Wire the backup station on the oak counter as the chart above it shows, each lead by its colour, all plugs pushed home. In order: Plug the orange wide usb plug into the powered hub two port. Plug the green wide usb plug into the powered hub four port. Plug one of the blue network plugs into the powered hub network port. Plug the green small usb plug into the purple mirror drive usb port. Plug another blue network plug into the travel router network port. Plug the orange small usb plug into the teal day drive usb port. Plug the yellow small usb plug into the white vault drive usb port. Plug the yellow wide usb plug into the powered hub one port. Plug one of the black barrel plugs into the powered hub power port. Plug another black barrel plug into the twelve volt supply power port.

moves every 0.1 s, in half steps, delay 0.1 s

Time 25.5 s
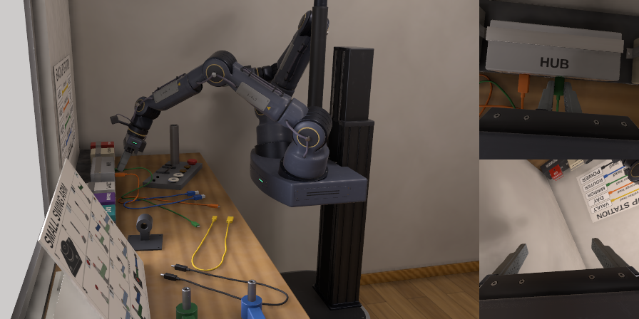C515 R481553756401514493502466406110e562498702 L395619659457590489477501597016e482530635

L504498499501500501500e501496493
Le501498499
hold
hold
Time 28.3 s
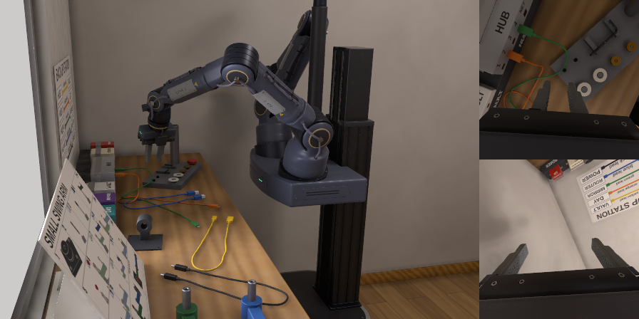C515 R480553755401514493502466406110e562498702 L429607645485593533591500542029e498524584

L547498479496564499500
L545498480496564499500
L547500479494566500500
L545500477494564500500
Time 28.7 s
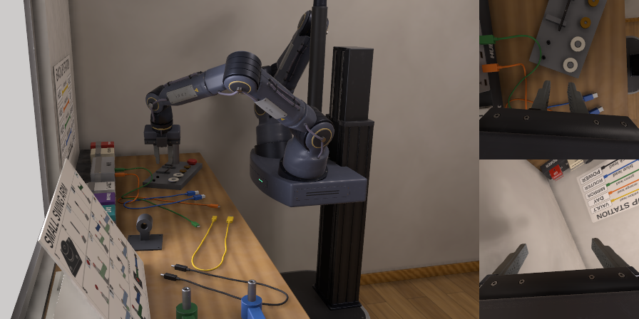C515 R480553755401514493502466406110e562498702 L439607640502595533600500493029e499528578

L545500477494564500500
L544500479496564501500
L547502479496564501500e504514484
L544506479496562501500
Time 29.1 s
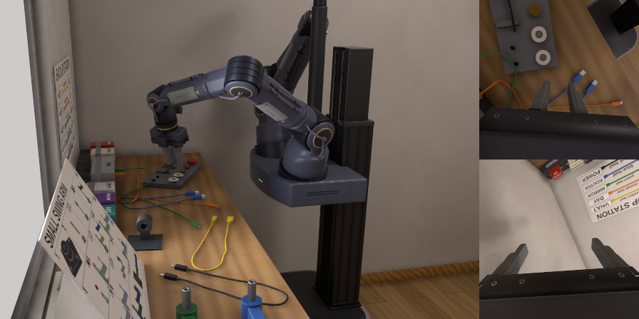C515 R480553755401514493502466406110e562498702 L447607635514596526588500452029e500530576

L542514480497562503500
L537524483497560503500
L525542491497552503500
L513556499499542501500
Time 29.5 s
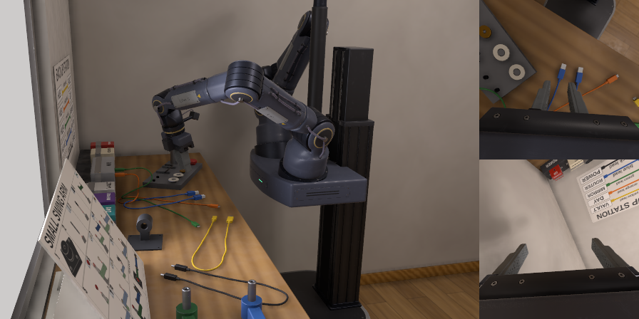C515 R480553755401514493502466406110e562498701 L456614631522596514553500415029e499534573

L506550503499524501500
L506536503499510501500
L504516501
L501504501500500500500
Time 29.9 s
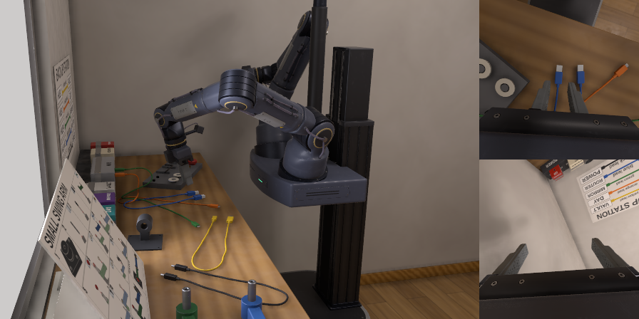C515 R480553755401514493502466406110e562498701 L457622632523597511543500410029e496538574

hold
hold
L506510503
L510522504
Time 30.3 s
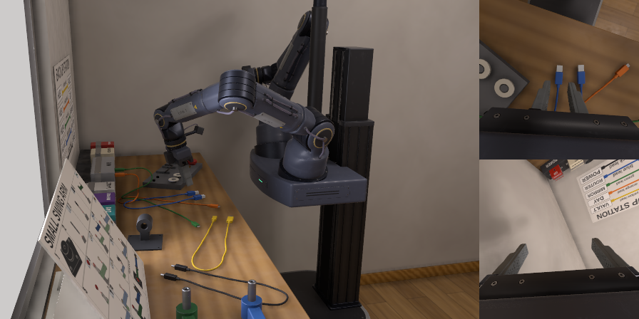C515 R480553755401514493502466406110e562498701 L457622632523597511543500410029e495538574

L508528503
L506528503
L507524504
L506518503
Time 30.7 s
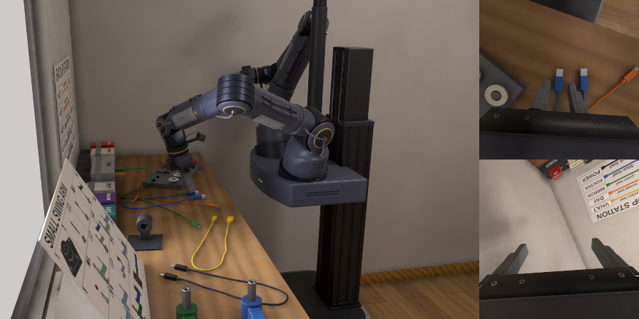C515 R480553755401514493502466406110e562498701 L458629633523597511543500410029e494541574

L504514501
L501512501
L501506501
hold
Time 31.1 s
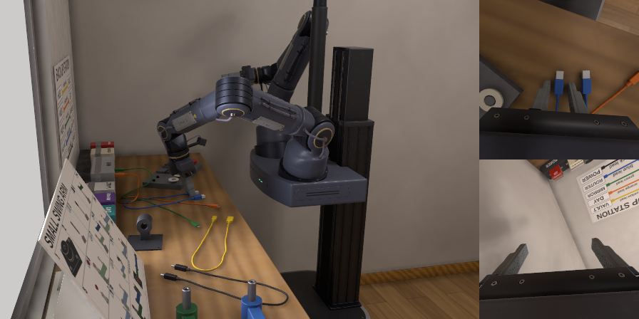C515 R480553755401514493502466406110e562498701 L459632633523597511543500410029e493542574

L501500501500498500479
hold
hold
hold
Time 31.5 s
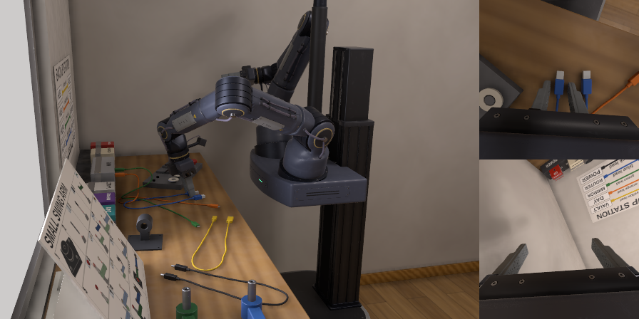C515 R480553755401514493502466406110e562498701 L459632633523597511544500410029e493542574

hold
hold
hold
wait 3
L501482501e506498494
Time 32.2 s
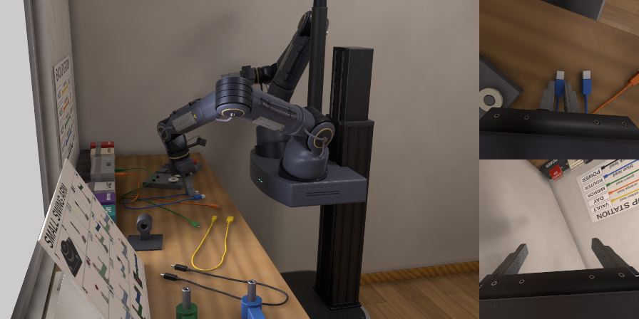C515 R480553755401514493502466406110e562498701 L459632633523597511544500410014e493542574

L500464503
L497442508500492500500
L492428520500482500500
L483434534500466500500
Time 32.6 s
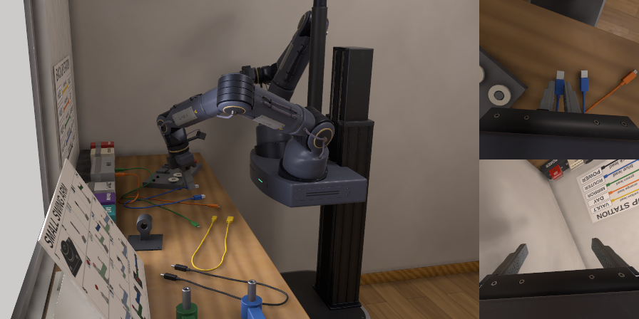C515 R480553755401514493502466406110e562498701 L458625634523597512546500411014e495539574

L475448548500450500500
L472466551500444500500
L472480548500442500500
L472490548501442501500
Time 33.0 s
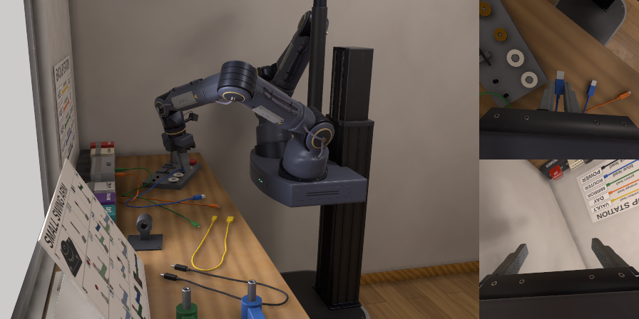C515 R480553755401514493502466406110e562498701 L452613644517597520577500436014e495531581

L473494550501440501500
L475496548500442500500e489488528
L473498547500442500500
L472500548500440500500
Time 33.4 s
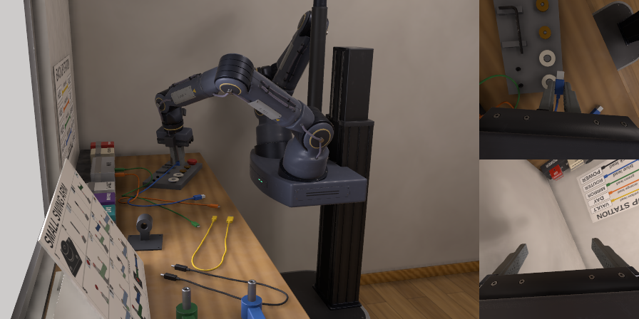C515 R480553755401514493502466406110e562498702 L446612655507597525597500476014e492528588

L473500547500442500500
L472500548500440500500
L470500547500440500500
L469498545499440501500
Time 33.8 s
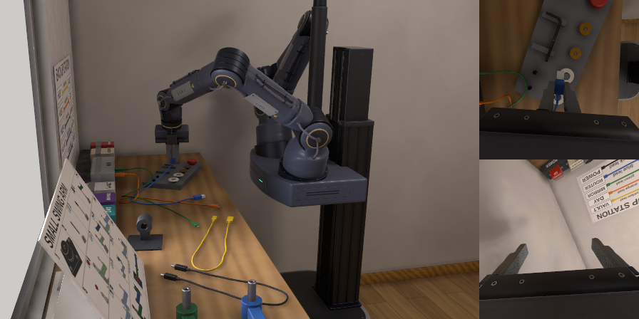C515 R480553755401514493502466406110e562498701 L439612665495597525598499521014e490524599

L466498543499442501500
L463494540500440500500
L459492533501440501500e490496555
L456490521501440501500
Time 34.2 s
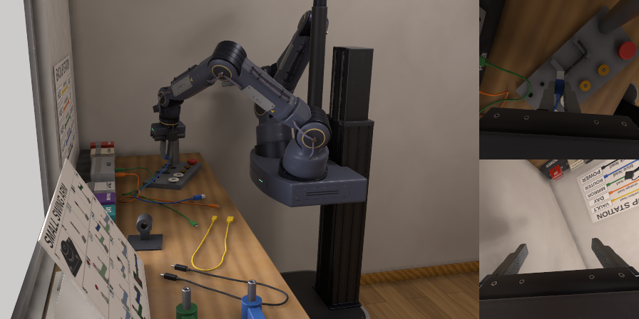C515 R480553755401514493502466406110e562498701 L432612673486597521582500557014e488522609

L452486509500442500500
L450482496500442500500
L450482487500440500500
L450484482499440501500
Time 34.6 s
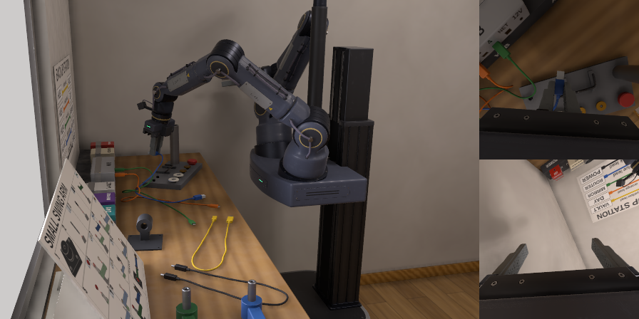C515 R480553756401514493502466406110e562498701 L421609676478597513549500587014e487522620

L449488483499442501500
L445494482500442500500
L443502480500444500500
L449522483500454500500
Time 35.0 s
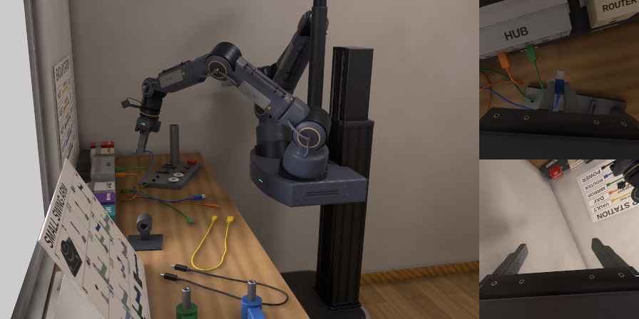C515 R480553756401514493502466406110e562498701 L410607672475597501506500600014e485525629

L460542486499464501500
L479548493500480503500
L490544496500492503500
L490530496
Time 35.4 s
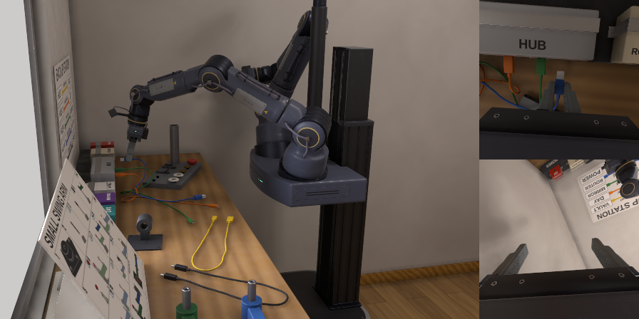C515 R480553756401514493502466406110e562498701 L401615670475597494478500598014e480534636

L487518496500498500500
L492508497
hold
hold
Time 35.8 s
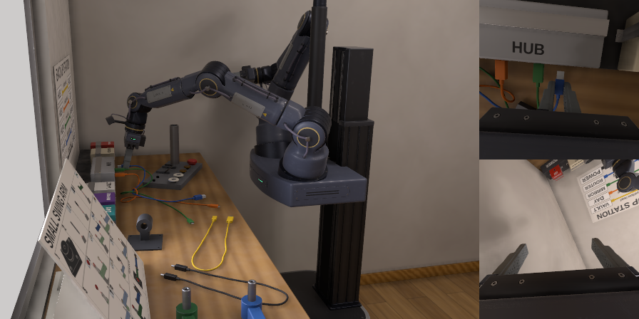C515 R480553756401514493502466406110e562498702 L398620669475597494477500597014e478538637

hold
hold
hold
L496498496
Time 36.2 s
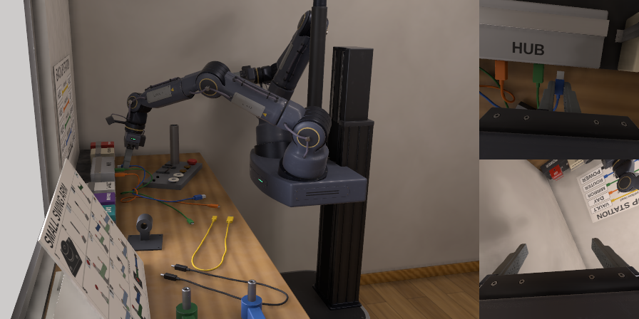C515 R480553756401514493502466406110e562498702 L398620669475597494477500597014e478538637

L489498494
L490498496
L494498497
L496498499
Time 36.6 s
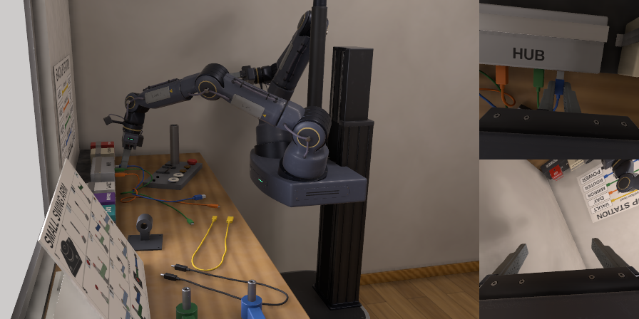C515 R480553756401514493502466406110e562498702 L396620668475597494477500597014e477540637

L496500499
L496498499
L494498497
hold
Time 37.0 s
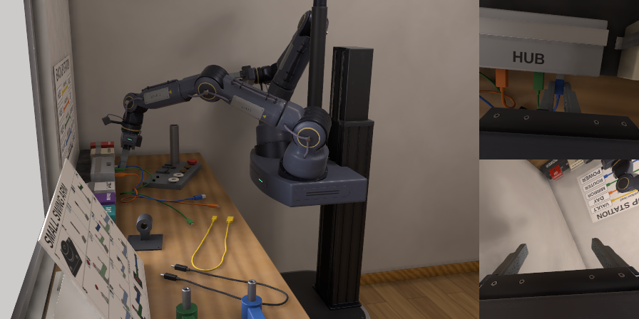C515 R480553756401514493502466406110e562498702 L395620668476597494477501597014e476542637

hold
L493498499
L487498496
L483498494501502504500
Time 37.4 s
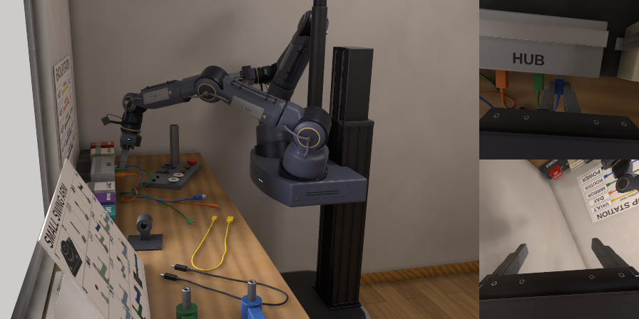C515 R480553756401514493502466406110e562498702 L395620668476597494477501597014e476542637

L483498494
L477498494500500506500
L476498493
L482498496499500507500
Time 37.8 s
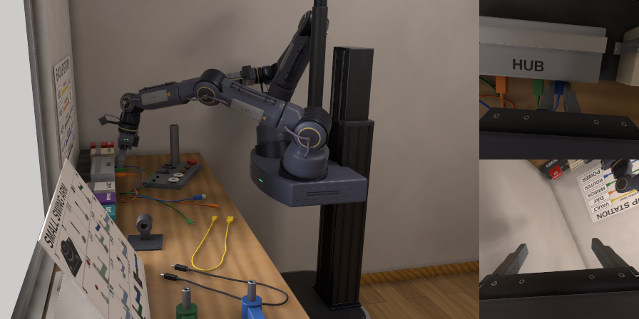C515 R481553756401514493502466406110e562498702 L393620667476597494477500597014e475545638

L483498494
L492498497501500504500
L501498499501500501500
L503498500
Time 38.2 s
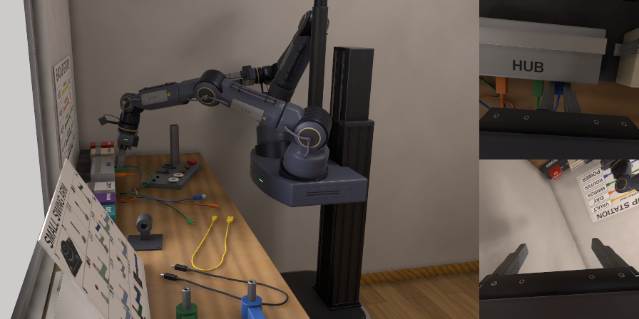C515 R481553756401514493502466406110e562498702 L393620667476597494477500597014e475545638

hold
hold
L501498499500500500510
L501498499500500500506
hold
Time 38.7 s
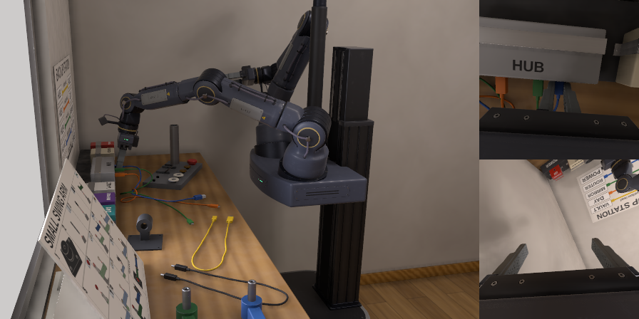C515 R480553756401514493502466406110e562498702 L393620667475597494477500597014e475544638

hold
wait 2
L503498500
hold
hold
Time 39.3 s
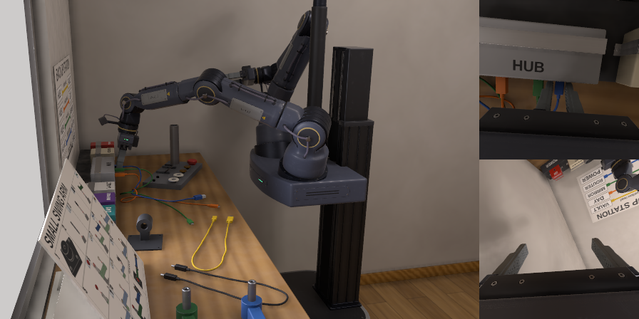C515 R480553756401514493502466406110e562498702 L393620667475597494477500597020e476544638

L506482500
L511464500500500500507
L520444494500498500500
L528436483499494501500
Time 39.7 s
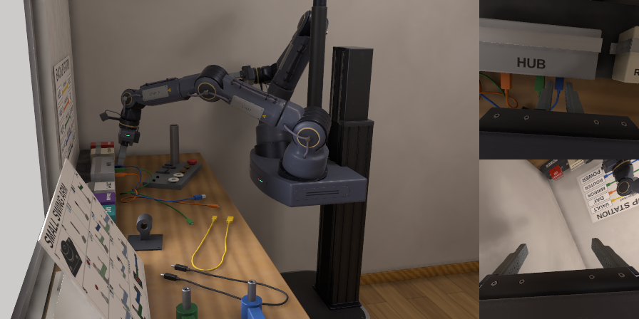C515 R480553756401514493502466406110e562498702 L395613667475597494476500597024e478538636

L545454452500482503500e532428456
L562478421500470503500e541422442
L568494409500458503500e544430450
L568498412497450503500
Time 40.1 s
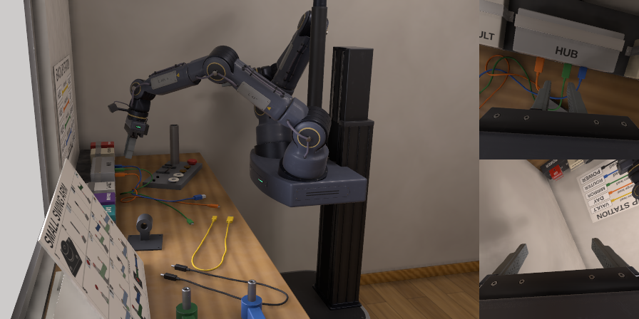C515 R480553755401514493502466406110e562498702 L405607655475596489461500592027e484526629

L565498415497448503500
L566498413496448504500
L565498415494448503500
L565500418496448501500
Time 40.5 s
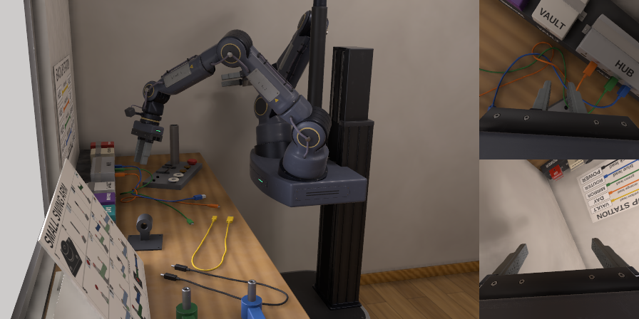C515 R480553755401514493502466406110e562498702 L420607634479595476425500566027e496512623

L565500415496446501500
L566498413496446501500
L565498415496446501500
L565498415493446501500e523484480
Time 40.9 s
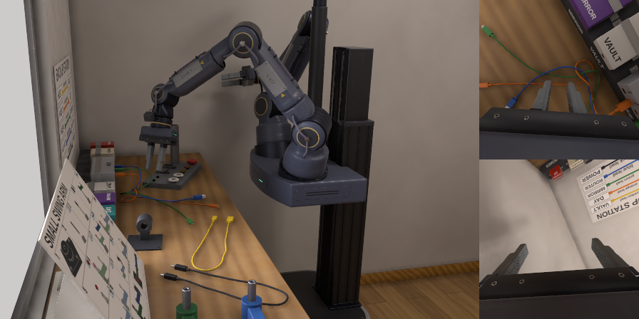C515 R480553755401514493502466406110e562498702 L435607615489594467405500530027e503506620

L565498415494448500500e520488480
L563498416494448500500e518490482
L563498416493448499500
L565500415494448497500
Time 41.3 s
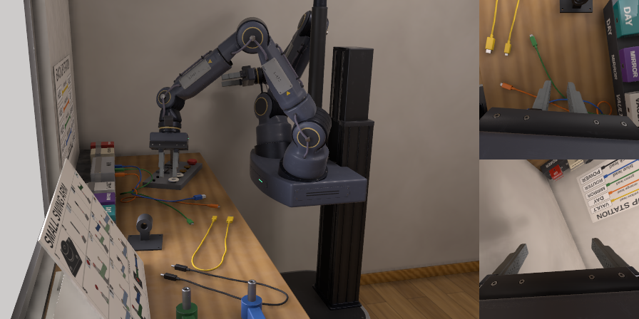C515 R480553755401514493502466406110e562498701 L447607599501592461400500495027e506504616

L566508413496452499500
L560520419496458499500
L542546443496470499500
L518564476497484500500
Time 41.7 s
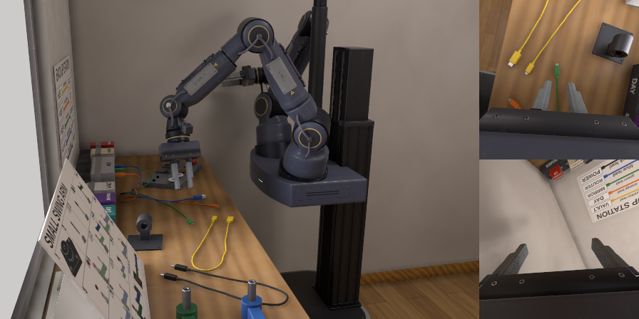C515 R480553755401514493502466406110e562498701 L461613580517591462408500460027e506505611

L506556491499492499500
L504538496
L503518497
hold
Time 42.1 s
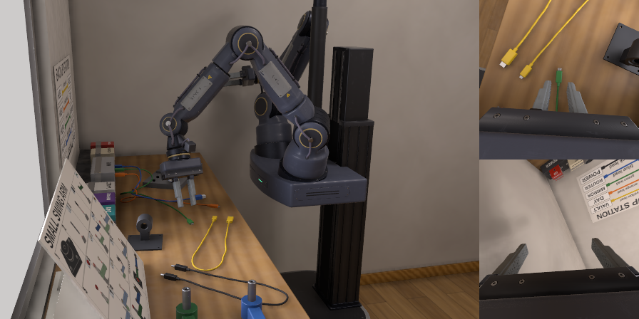C515 R480553755401514493502466406110e562498701 L462622578519590462410501457027e500509611

hold
hold
L504510496501500501500
L506522489503498503500
L508526486
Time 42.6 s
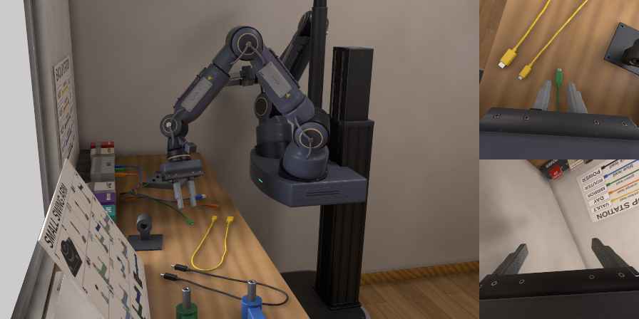C515 R480553755401514493502466406110e562498701 L462624577518591462410500457027e499510610

L508526489501500501500
L506522491501500501500
L503518494
L503514497
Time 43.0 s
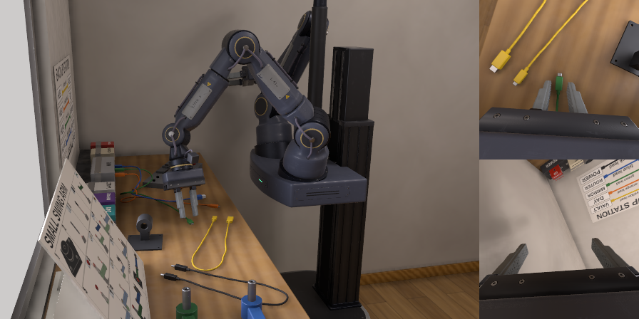C515 R480553755401514493502466406110e562498701 L463629575518591464410500456027e497513609

L503512497
hold
hold
L503500500500500500480
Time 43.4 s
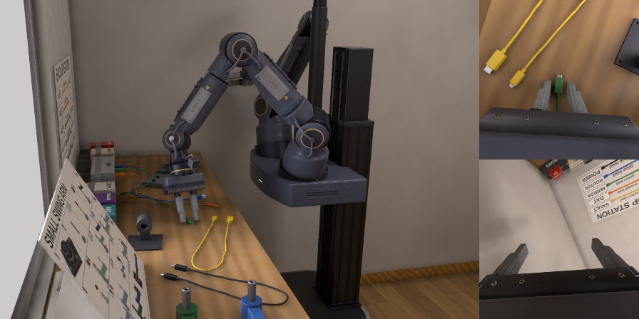C515 R480553755401514493502466406110e562498701 L463631575518591464410500456027e496514609

hold
hold
hold
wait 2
L500500500
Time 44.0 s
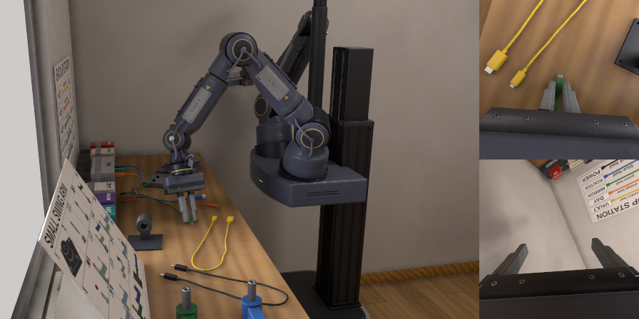C515 R480553755401514493502466406110e562498701 L463631575518591464410500456012e496514609

hold
hold
L500484500
L497464500499502501500
L492442497499510501500
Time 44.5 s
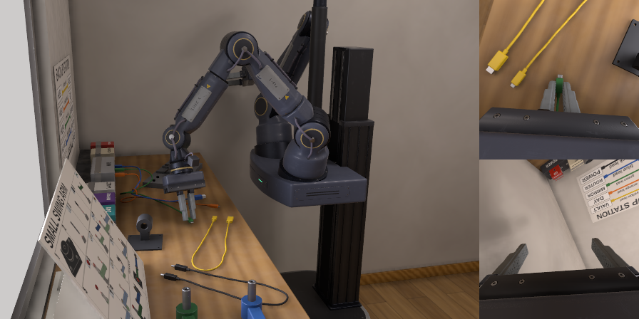C515 R480553755401514493502466406110e562498701 L463629575518591464410500456012e497513609

L483426494500520500500
L475424494500536500500e551464483
L473430496500548500500
L472438494500554500500
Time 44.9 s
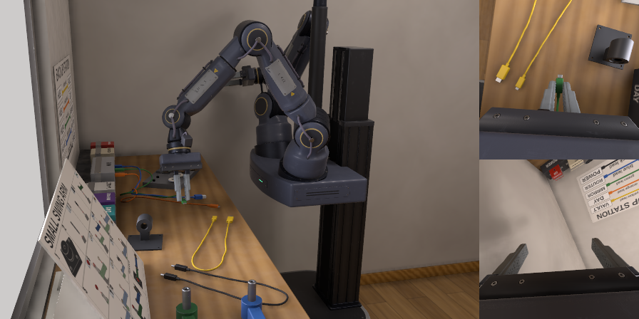C515 R480553755401514493502466406110e562498701 L458614574509591461403499476012e506506607

L469444497500558500500
L462448502500560500500
L458458509500558500500
L452478520500558500500
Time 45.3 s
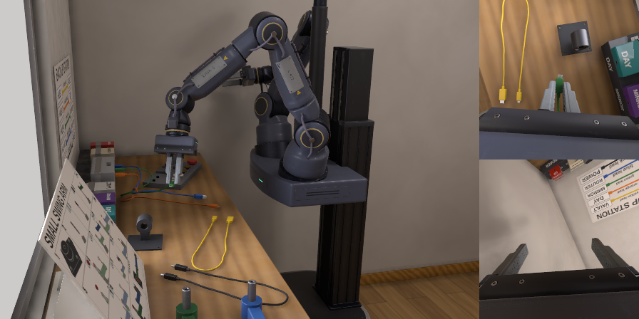C515 R480553755401514493502466406110e562498702 L449601574489592461403500526012e518500603

L451500530500556500500
L449516537500558500500
L452524537499558501500
L456530536499558501500
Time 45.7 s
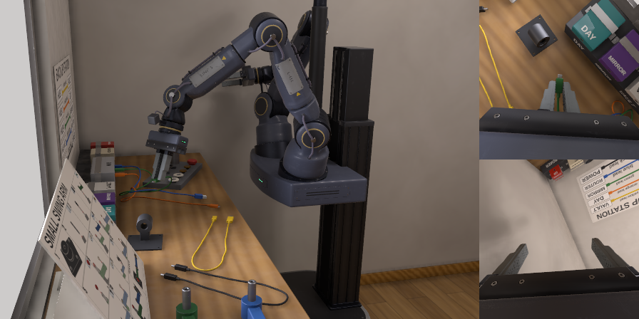C515 R480553755401514493502466406110e562498702 L438604581474591469424500564012e515502600

L458534534501560501500
L456534533501558501500
L456536533500556500500
L456538527500548500500
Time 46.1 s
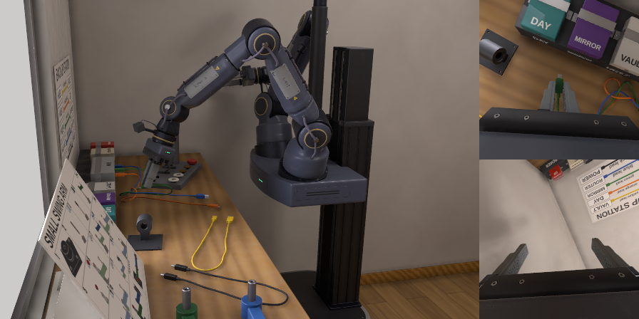C515 R480553755401514493502466406110e562498702 L429611587464591481454500589012e511506596

L455540517501536501500
L456532507501522501500
L462520496500510500500
L469510494
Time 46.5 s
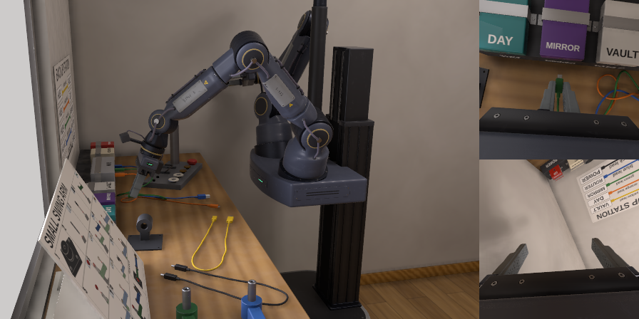C515 R480553755401514493502466406110e562498702 L419619590461592491476500597012e504514590

L477502494
L489498497
L497498500
hold
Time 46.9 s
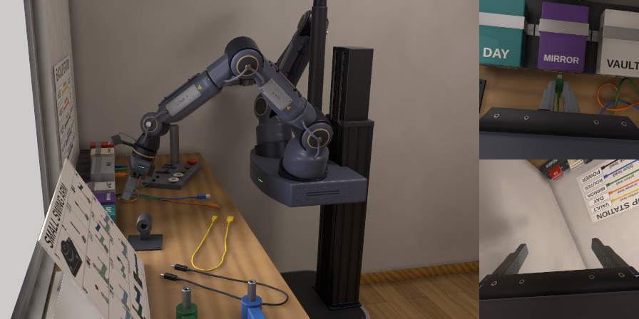C515 R480553755401514493502466406110e562498702 L415620589461592491477500597012e500518589

hold
L499498499499502501500
L494498497
L493498499
L494500500
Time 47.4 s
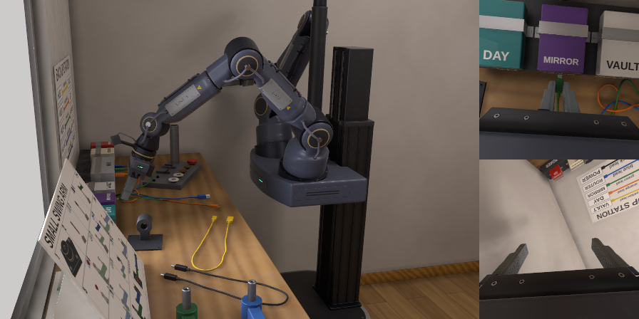C515 R480553755401514493502466406110e562498702 L414620589460591490478500597012e500519589

L496500499
L496498499
L493498499
L493498499
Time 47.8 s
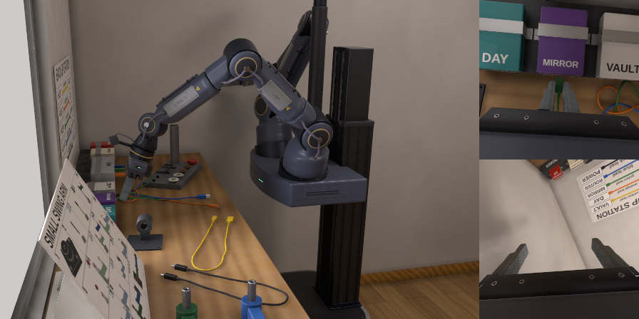C515 R480553755401514493502466406110e562498702 L413620589461592491478501597012e499520589

hold
hold
L492498497
L489498497499500504500
L487498496
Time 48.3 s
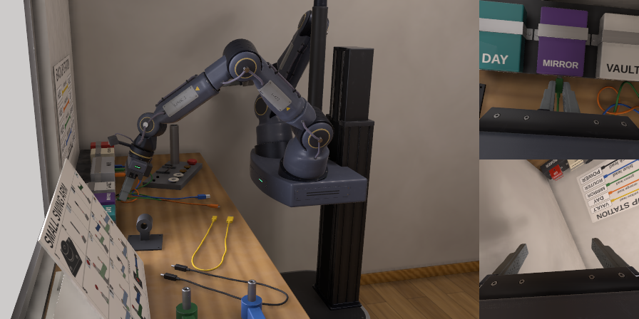C515 R480553755401514493502466406110e562498702 L413620589461592491478501597012e498520589

L484498496
L483498494500500506500
L484498496
hold
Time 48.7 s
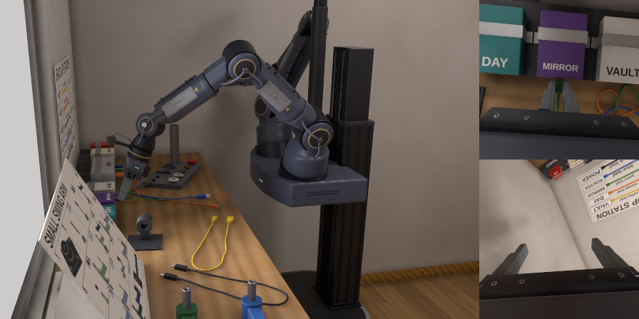C515 R480553755401514493502466406110e562498702 L412620588461591491478500597012e498521589

hold
L493498499500500503500
L500498500
L500498500499500501500
hold
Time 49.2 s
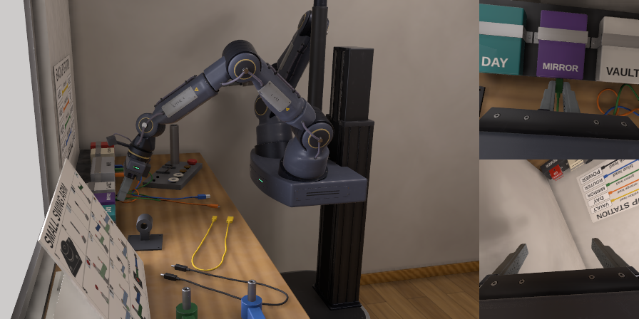C515 R480553755401514493502466406110e562498702 L412620588460591491478500597012e498520589

L500498500
hold
L500498500501500501510
L500498500501500501506
hold
